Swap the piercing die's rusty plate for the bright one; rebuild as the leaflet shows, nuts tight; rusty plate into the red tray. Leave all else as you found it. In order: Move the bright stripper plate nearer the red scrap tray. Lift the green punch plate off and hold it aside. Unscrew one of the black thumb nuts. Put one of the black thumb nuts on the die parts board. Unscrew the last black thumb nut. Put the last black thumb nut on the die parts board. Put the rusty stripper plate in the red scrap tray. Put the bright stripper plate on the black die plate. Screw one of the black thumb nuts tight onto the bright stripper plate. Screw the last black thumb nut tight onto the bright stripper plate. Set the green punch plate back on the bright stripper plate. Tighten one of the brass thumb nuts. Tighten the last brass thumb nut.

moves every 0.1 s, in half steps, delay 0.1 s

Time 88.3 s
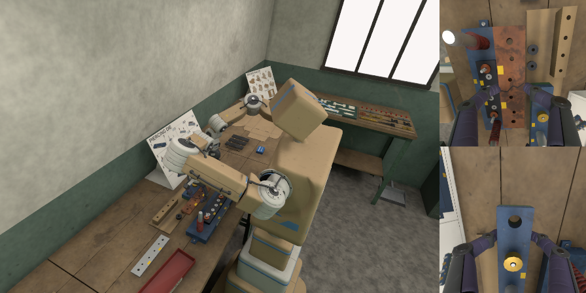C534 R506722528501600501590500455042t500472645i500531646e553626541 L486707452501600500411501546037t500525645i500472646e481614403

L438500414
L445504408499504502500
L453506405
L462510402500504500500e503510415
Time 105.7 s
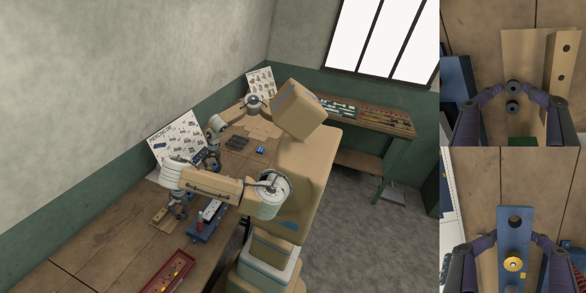C534 R506722528501600501590500455042t500472645i500531646e553626541 L471730449500600500410500543027t500521646i500478647e477629404

Lt500494500i500505500
Lt500498500i500501500
Lt500488495i500518493
Lt500477488i500534482
L503494499t500469482i500544472
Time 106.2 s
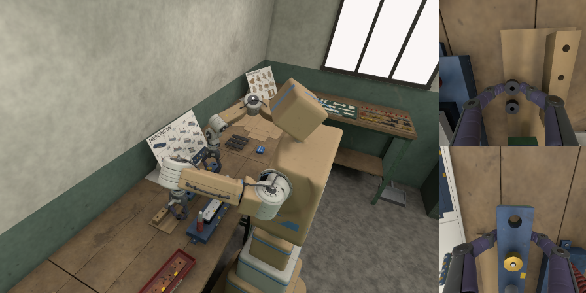C534 R506722528501600501590500455042t500472645i500531646e553626541 L471730449500600500410500543021t500518646i500481647e477629404

L504478500t500471484i500543473
L509460499i500544473
L523446496
L542438493e506458490
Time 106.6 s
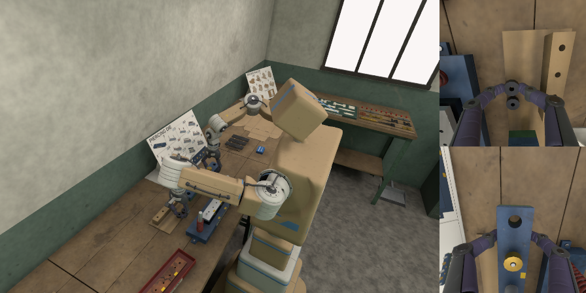C534 R506722528501600501590500455042t500472645i500531646e553626541 L472724449499600500410500543019t500516645i500481646e477625402

L560438490e508456490
L574438487e509456489
L584450485
L589466484
